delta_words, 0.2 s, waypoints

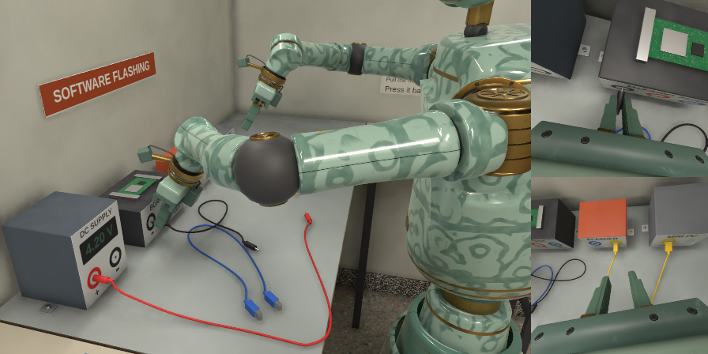R -49 341 1091, -48 88 2, 5 1 100, 30. L -217 457 780, -45 89 12, 27 1 96, 10. Base. Camera 511, 0 42 91, 100 0 0

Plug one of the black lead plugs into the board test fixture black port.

R left 1 L left 10 down 1 away 2 tipleft 1 close 10 B500500500
